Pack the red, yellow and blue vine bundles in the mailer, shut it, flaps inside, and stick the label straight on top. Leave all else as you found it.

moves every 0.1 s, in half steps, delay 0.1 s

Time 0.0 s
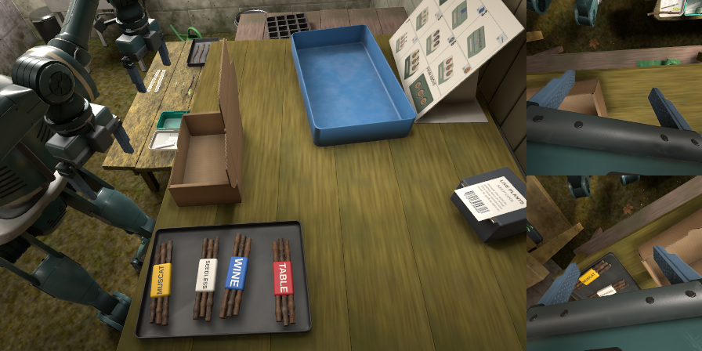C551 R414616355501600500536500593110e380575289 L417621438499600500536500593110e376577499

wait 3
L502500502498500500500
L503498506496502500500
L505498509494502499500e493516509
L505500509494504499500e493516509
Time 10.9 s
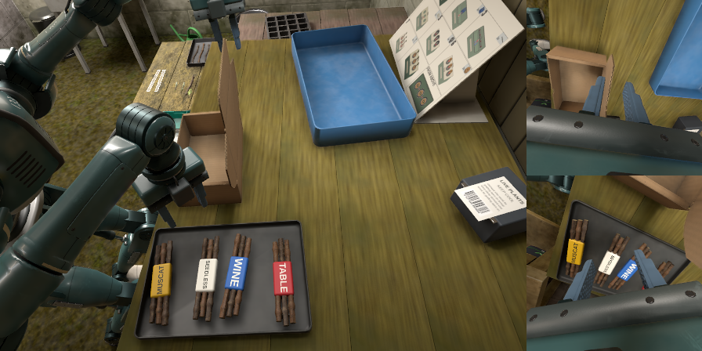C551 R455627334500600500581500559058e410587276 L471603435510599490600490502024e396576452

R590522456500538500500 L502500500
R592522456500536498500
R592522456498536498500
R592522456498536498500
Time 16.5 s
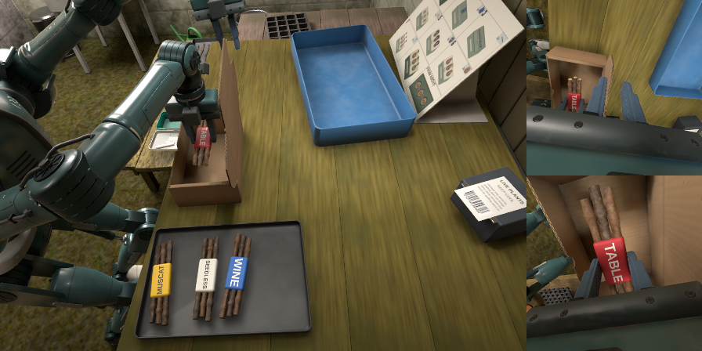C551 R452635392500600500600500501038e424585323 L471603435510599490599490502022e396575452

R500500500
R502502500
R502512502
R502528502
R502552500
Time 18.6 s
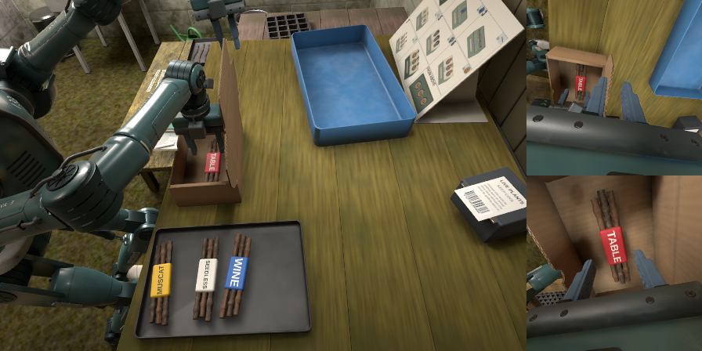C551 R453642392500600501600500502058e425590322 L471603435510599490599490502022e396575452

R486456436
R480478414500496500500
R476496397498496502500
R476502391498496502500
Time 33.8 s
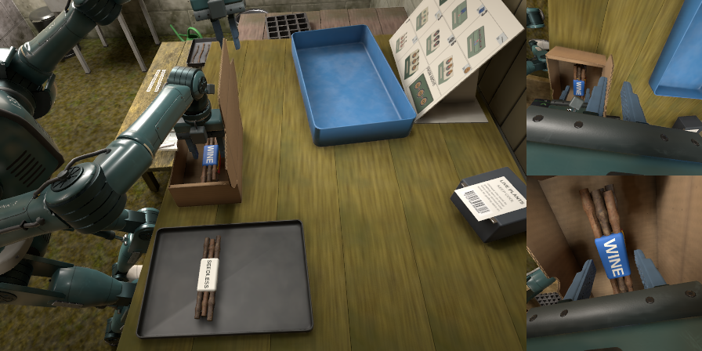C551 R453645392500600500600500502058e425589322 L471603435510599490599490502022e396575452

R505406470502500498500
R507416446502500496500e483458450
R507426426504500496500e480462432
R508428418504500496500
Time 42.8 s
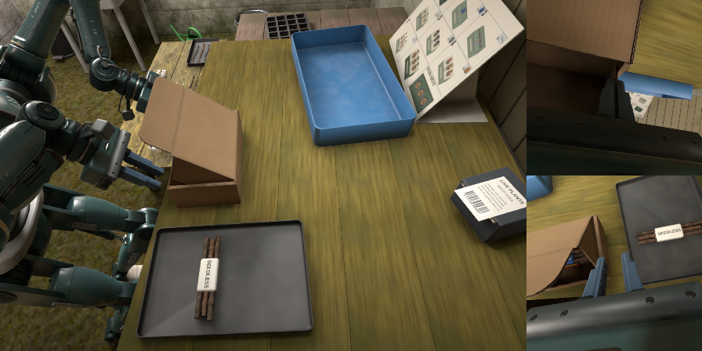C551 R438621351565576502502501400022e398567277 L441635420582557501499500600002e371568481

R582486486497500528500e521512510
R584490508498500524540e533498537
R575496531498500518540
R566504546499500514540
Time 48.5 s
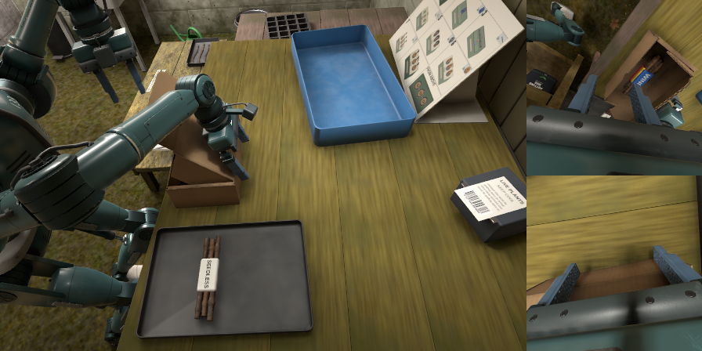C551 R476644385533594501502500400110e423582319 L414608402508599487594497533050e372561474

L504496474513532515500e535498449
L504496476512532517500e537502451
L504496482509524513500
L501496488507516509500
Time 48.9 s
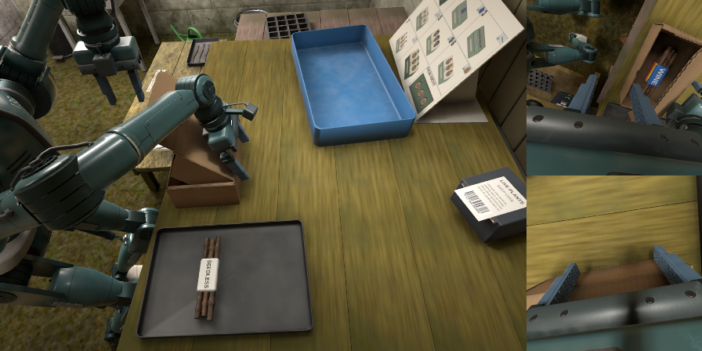C551 R476644385533594501503500400110e423582319 L415607397494600496599507510050e380561463

L501498494504510504500
hold
hold
L514498499
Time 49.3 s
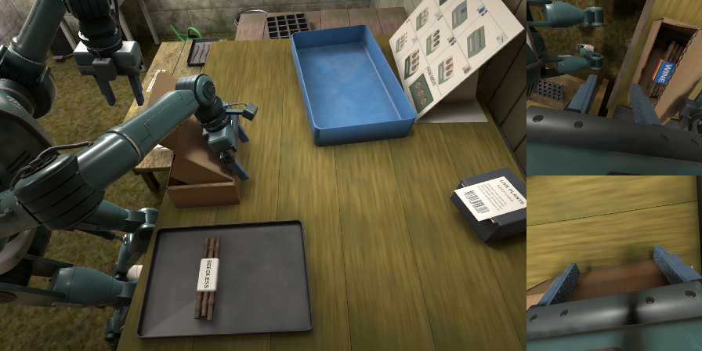C551 R476644385533594501503500400110e423582319 L415606395489599500599511501050e383561459

L526498500500500502500
L530504501500500504500
L524512500500500504500
L506530499500500500500
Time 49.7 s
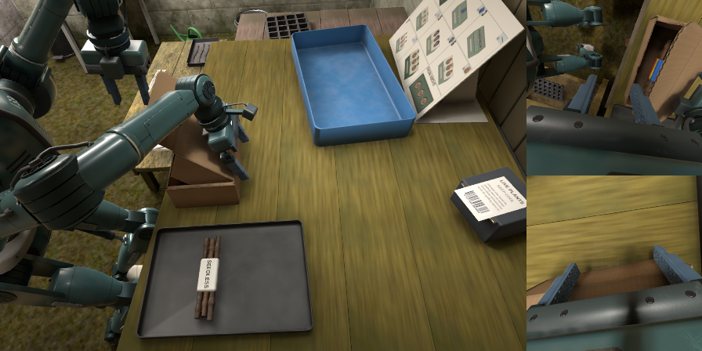C551 R476644385533594501503500400110e423582319 L419606395488599500599512501050e385562457

L488546499500500496500e497506516
L482560500501500492500e492504523
L486564501501500488500e492506523
L492568501499500486500e496510522
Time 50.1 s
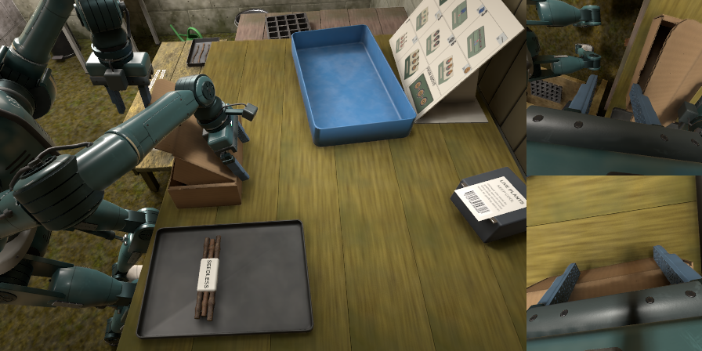C551 R477644384534594501502501400110e423582319 L417614395490600500600510501049e385563459

L498568502500500484500
L504560500
L504550500500500496500
L504530500
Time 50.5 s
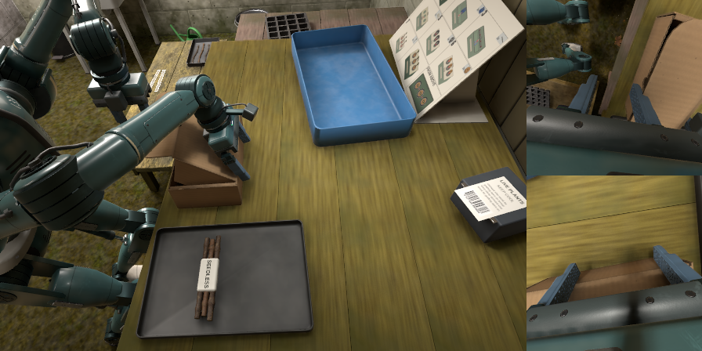C551 R477644384534594501502500400110e423582319 L415626395500600500600500501050e384565463

hold
hold
hold
R498500504500498498500 L512518499
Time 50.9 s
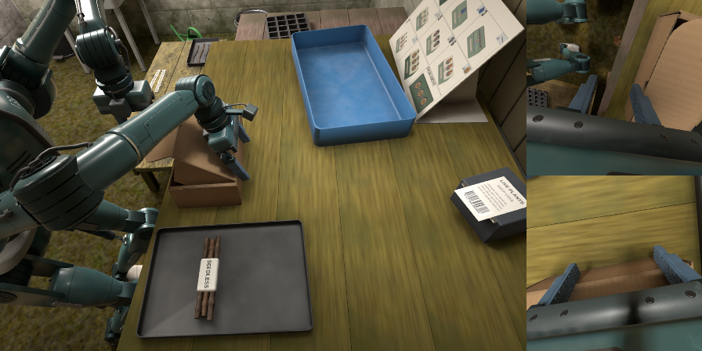C551 R477644384534594501502501400110e423582319 L416629395501600500600499501050e385566463

L522532496
R498500504500498498500 L532540497e519516488
L536538497
L540534500
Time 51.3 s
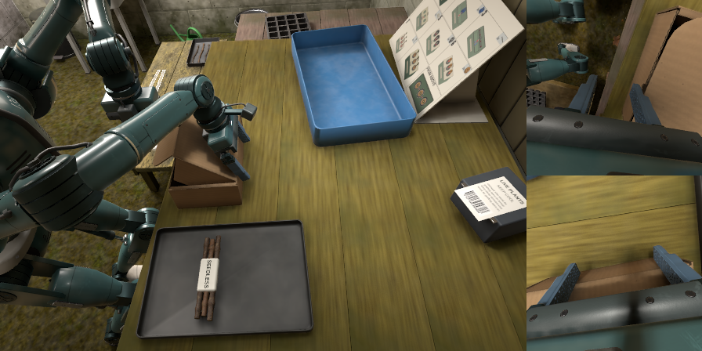C551 R477644384536593501502501400110e423582318 L419634394500600500600500501050e388569462

L542526500
R498500502500498496500 L536516501
R500502502501498492500 L528510501
R504512502499498492500 L516506500501500492500
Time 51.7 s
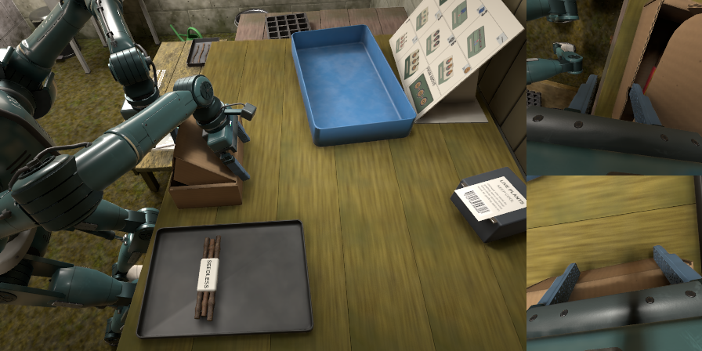C551 R477644384537593501502501400110e423581318 L427640394500600500600500501050e391573460

R508526503499500492500 L510506499500500484500
R514540503501500490500 L506506499500500478500e483480506
R518544502499500490500 L504506500500500474500
R518536500496500482500 L498506502500500474500
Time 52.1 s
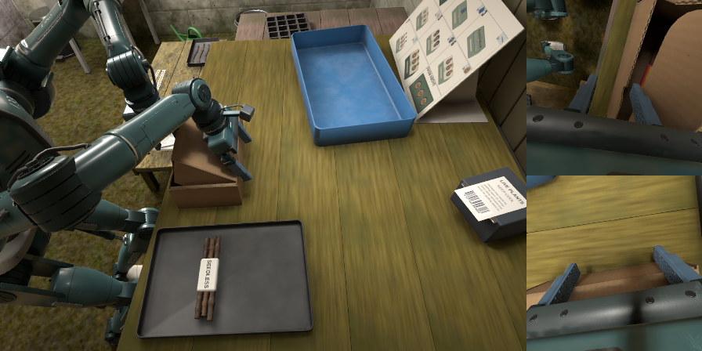C551 R479646385542591503502502400110e423582318 L429641394510599500599490501050e390571460

R518524500499500470500 L490500501498500476500
R512514501501498472500 L478492502500498484500
R510512499498498478500 L465480505
R510510499498498476500 L458470518500500500500
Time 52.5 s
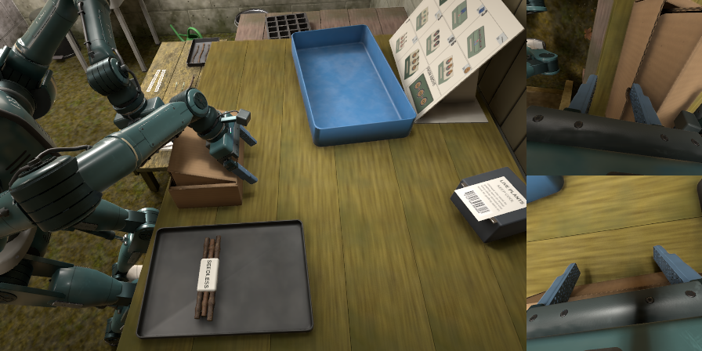C551 R481648385554584503502502400110e422581318 L425641395526597500597474501050e385566463

R510506499499498470500 L450466536500500504500e458482542
R510502499499500470500 L456464562499500510500e450492562
R508500499499500472500 L464466583500500516500e447508575
R506502499498500474500 L478476584500500518500e453520570
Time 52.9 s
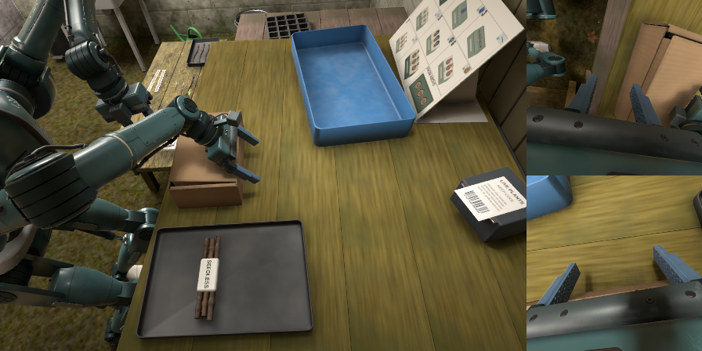C551 R483647385567574503502502400110e422580318 L417635402524597500597476501050e378564470

R506502501498498478500 L490486567501500514500e465520551
L496494538
L499498514
hold
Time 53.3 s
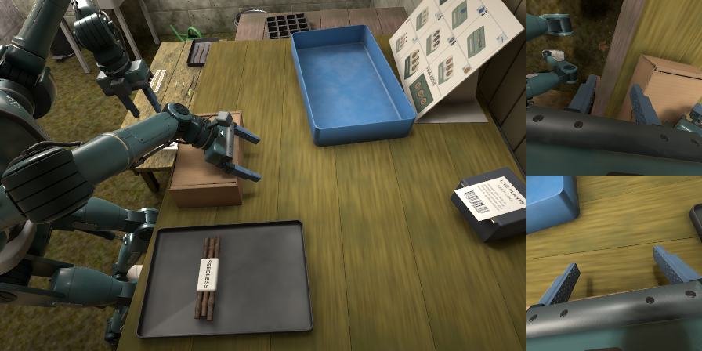C551 R484646385576565503503501400110e421579319 L413631416514599500599486501050e371568482

R502510498498500496500
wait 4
L504502500
hold
hold
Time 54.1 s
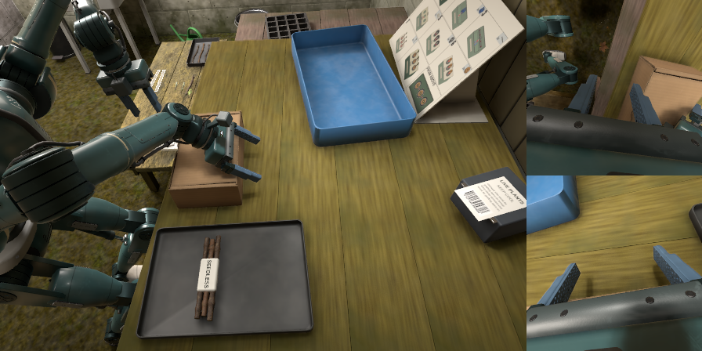C551 R484646385576565502502501400110e421578319 L414631416514599500599486501050e371568482

hold
R502492500498500496460 L508500501500506500476
R504468500498498496460e490480499 L514500503500514502500
R508432499498498496460e483466492 L524498504500522504500
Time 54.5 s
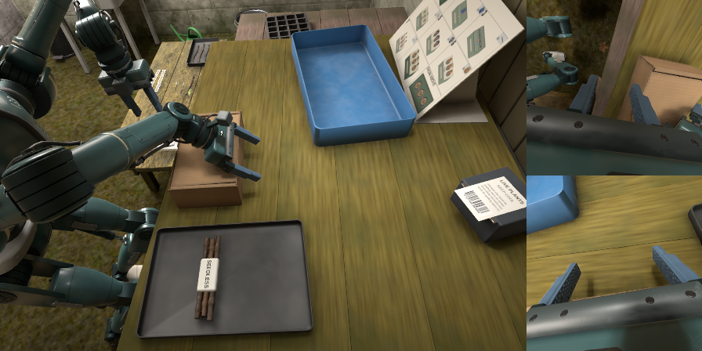C551 R484645385576565502502500400103e421578319 L415631416514599500599486498044e371568482

R512410497498498496460e479460488 L531496507500530504500
R521420488492494495460 L537498508500536504500
R528444479486488495468 L537498508499538506500
R537472467478484494500 L537498508501538506500
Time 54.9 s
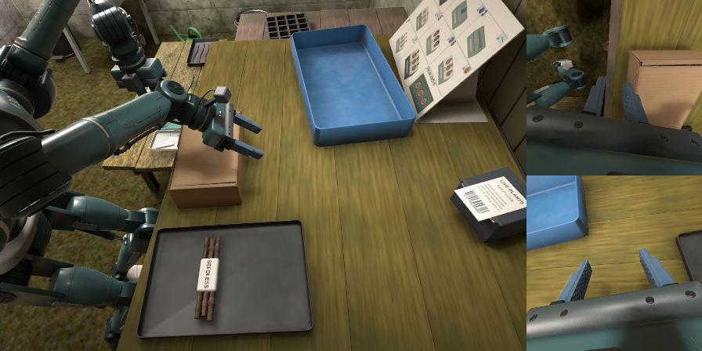C551 R487629383578563502506496400067e417571317 L421630417510599497597489476026e374571482

R544492460475480492500 L537498508502536504500
R548504456471476491500e509520469 L537500508500536504500
R548506456471476491500e512528463 L537498508500536504500
R548508456471476491500e514534461 L537498510502538504500
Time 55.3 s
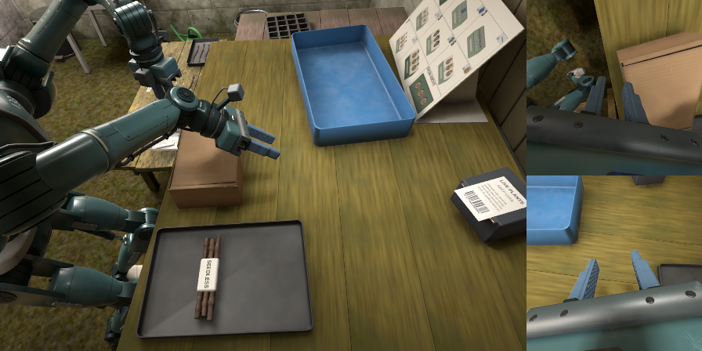C551 R498627374581559503522474406048e418574310 L430630419505600494585493449026e380576480

R546506456471476489500e509528465 L537498510502538504500
R546506456471476489500e507524469 L537498508499536506500
R546506456471476491500e507530467 L535498507499536506500
R546506456471476491500 L537498508500538504500
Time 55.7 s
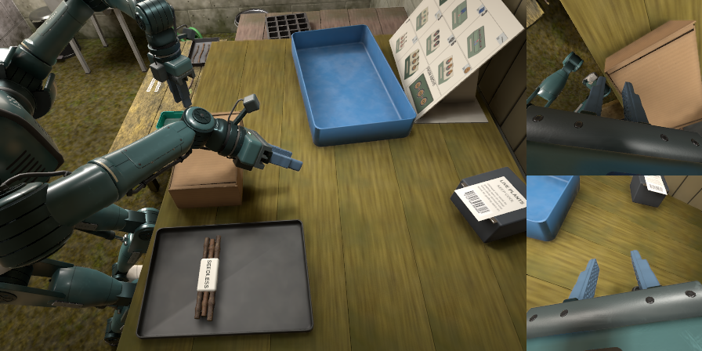C551 R508628364584554505535453419048e420580302 L438629421499600494569496428026e385579476

R546508454471478491500e505528472 L537498510500538504500
R546506456471476489500e504528474 L537498510502536504500
R546506456471476489500e502522478 L537498510502536504500
R546504456471476491500e502518482 L537498510500538504500
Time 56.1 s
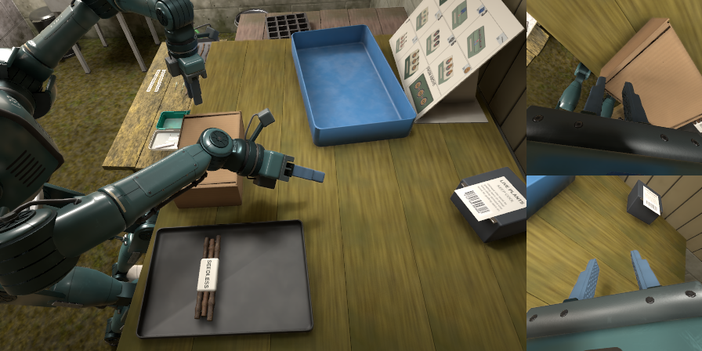C551 R516630356586550508542437435048e420584298 L445629422495600495550498413026e389581473

R546506458471476491500e504526482 L537496510499538506500
R548506458471476491500e503524486 L537496510501536506500
R548508456471476489500e505526488 L537498510502536504500
R546504458471476489500e505526490 L535498509500536504500
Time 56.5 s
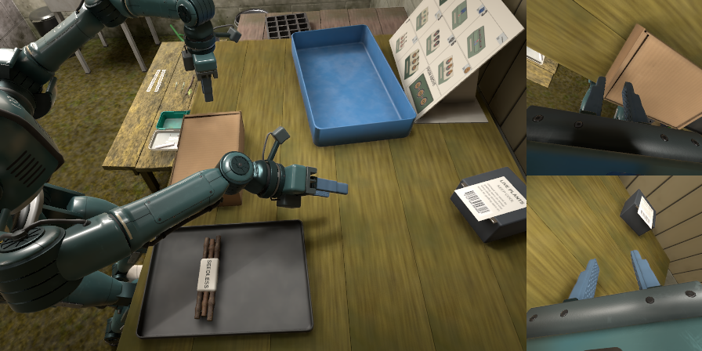C551 R526631347588547512547422459048e421589295 L453628424489599497525500403026e394583465

R544508458471478491500e507528495 L533498509500536504500
R546506458471476491500e508526501 L528498507500528502500
R546506456469476489500e509522507 L518498506500518502500
R544506460469476489500e509528509 L508500503
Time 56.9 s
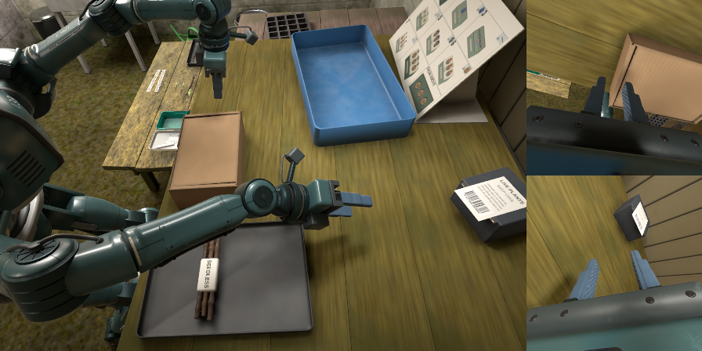C551 R536632338588544517547413484048e422594294 L459628426486599499503499400026e399585457

R542504462473478489500e511538509
R535502469479484492500e509532513
R524502478482488494500
R513500491 L500500500500502500500
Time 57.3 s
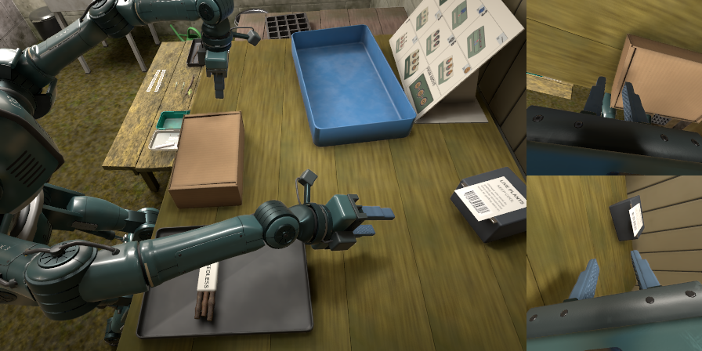C551 R544633330588542522542409506048e424601296 L460628426486599499501500400026e399586455

R505504494
hold
hold
R498500500
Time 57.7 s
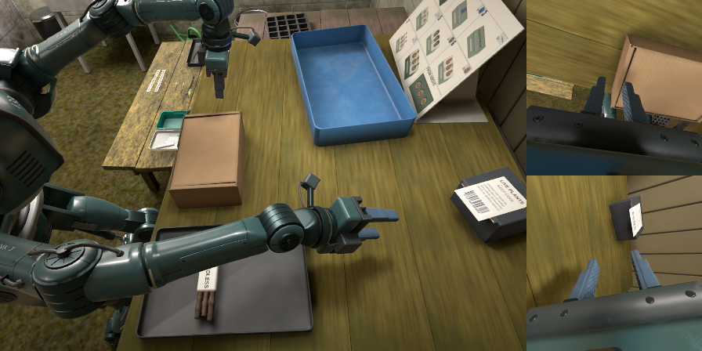C551 R545634329588542522541409509048e425603297 L460628426486599500500500400026e399586455

R495500491 L501500494 B501499503
R488500479500502500500 L501500488500502500500 B503497508
R483500466500506500500 L500500482500506500500 B504496513
R479500464500506500500 L500500482500506500500 B505495515
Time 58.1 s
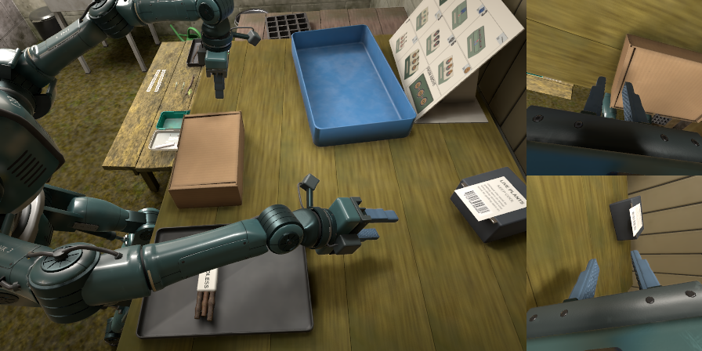C551 R544634329588542522541409510048e425602295 L460628426486599499500500400026e400586455

R481500468500506500500 L500500484500506500500 B505495514
R486500477 L499500488 B504496510
R493500487
R495500493 L498500498 B500500502
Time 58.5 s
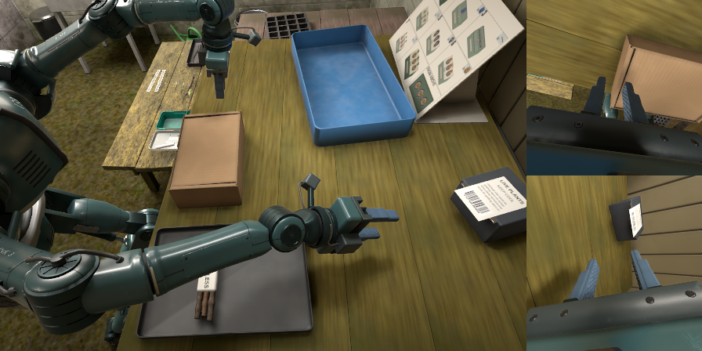C551 R545634329588542522541409510048e427598291 L460628426486599500500500400026e399586454

R497500494 L500498498500502498500 B500500502
R495500491500502500500 L501500494 B501499504
R493500485 L501500492500502500500 B502498505
R490500483500504500500 L499500490 B503498507
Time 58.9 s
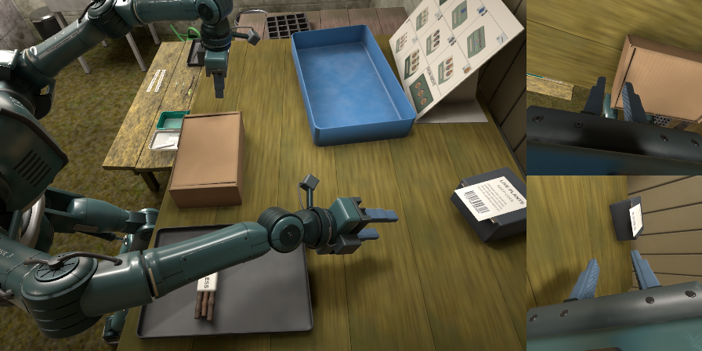C551 R544634329588542522541409510048e428597289 L460628426486599500500500400026e399586454

R488500479 L499500490500504500500 B503497508
R486500477500504500500 L499500488500504500500 B503497510
R485502470500504502500 L500500484500504500500 B504496511
R483500470500506502500e484490474 L500500484500506500500 B504496512
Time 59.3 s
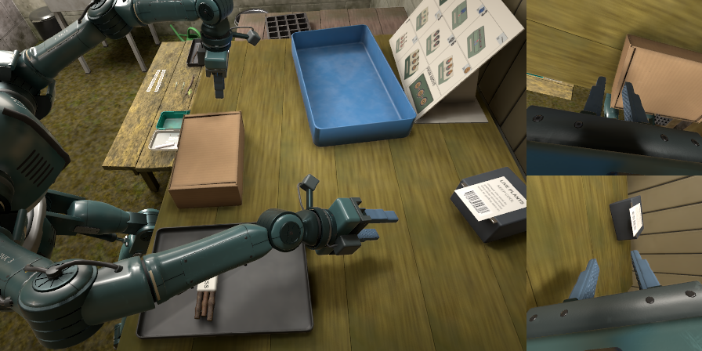C551 R544634329588542522541409510048e429597286 L460628426486599500500500400026e399586454

R481500468500506500500 L500502484500506500500 B505495513
R477500464500506500500 L500500480500506500500 B505495515
R478502460500506500500 L500500478500506500500 B505495516
R478502460500506500500 L500500478500506500500e503492484 B505495516
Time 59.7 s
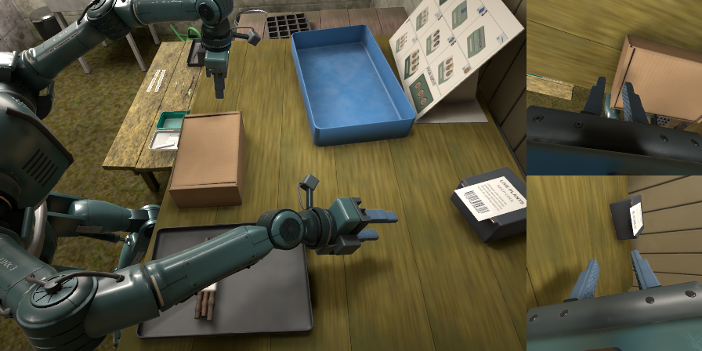C551 R544634329588543522541409510048e431596282 L460628426486599500500500400026e399586453

R476500460500506500500 L498500480500506500500 B506495517
R476498458500506500500 L498498478500508500500 B506494517
R476500456500508500500 L498500476500508500500 B506494518
R474500455500508500500 L498500476500508500500 B506494518
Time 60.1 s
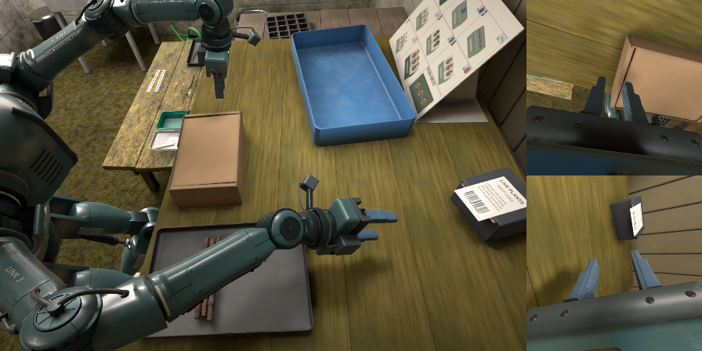C551 R544634329588542522541409510048e434597277 L460628426486599500500500400026e398585452

R474500455500508500500 L498500476500508500500 B506494518
R474500455500506500500 L500500476500506500500 B506494518
R474500455500506500500e471502463 L500500476500506500500 B506494518
R474500455500508500500 L498500478500508500500 B506494518
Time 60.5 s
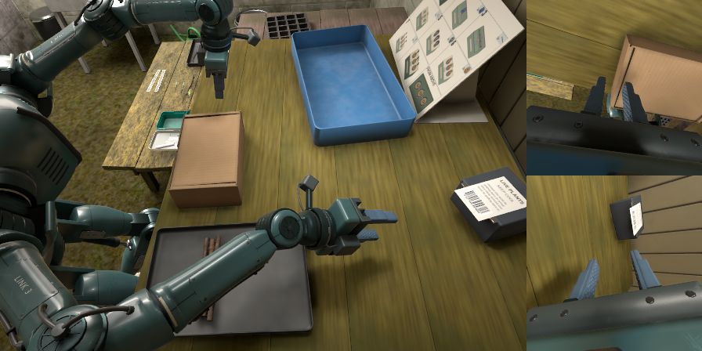C551 R544634328588542522541409510048e436599272 L460628426486599500500500400026e398585451

R476500458500508500500 L498500478500508500500 B506494518
R476502458500506502500 L500500478500506500500 B506494517
R477500462500506502500 L500500478500506500500 B506495516
R477500464498506500500 L498500480500506500500 B506495515
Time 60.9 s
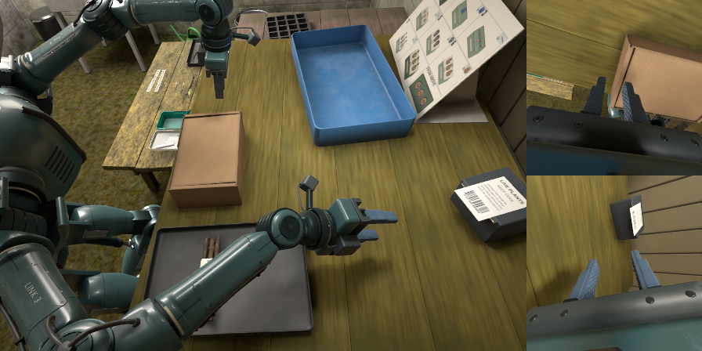C551 R544634328588543522542410510048e439600269 L460628426486599500500500400026e398585451

R479500466500506498500 L498500482500506500500 B505495514
R481502466500506500500 L500500484500506500500 B504496513
R485500468 L500500484 B504496512
R484498474500504500500 L499500486500504500500 B504496511
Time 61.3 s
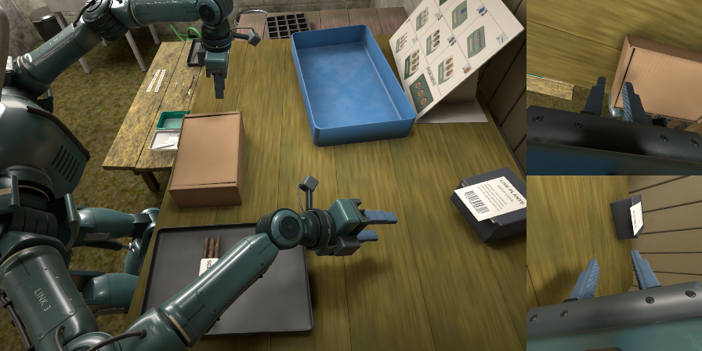C551 R544634328588542522541409510048e441603266 L460628426486599500500500400026e398585450

R488500479500504500500 L499500488500504500500 B503497510
R490502481500504500500 L499500488500504500500 B503498508
R490498483 L499500492 B502498507
R493500487500502500500 L501500494500502500500 B502498505
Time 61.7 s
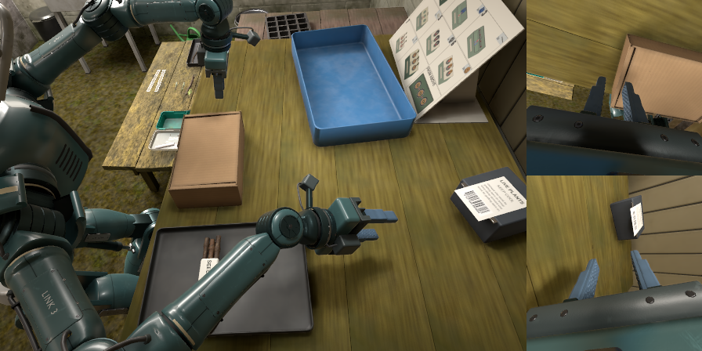C551 R544634329588542522541409510048e442605265 L460628426486599500500500400026e397585450

R497500492 L501500494 B501498504
R498500496
R498500498
hold
